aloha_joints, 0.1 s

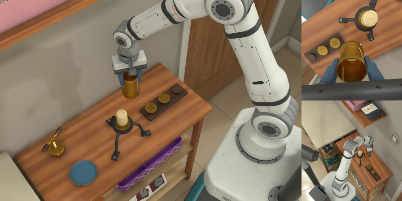R joints -6 25 110 0 44 -133, 550 51 242, 0 0 -100, 66 75 0, 52. Torso joints 528. Base. Camera 55 685 1221, 32 -49 -81, -84 -55 1
[-0.106, 0.445, 1.920, -0.004, 0.776, -2.316, 0.48, 0.528, 0.000, 0.000, 0.000]

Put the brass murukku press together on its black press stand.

[-0.188, 0.412, 1.924, -0.003, 0.806, -2.625, 0.43, 0.528, 0.000, 0.000, 0.000]
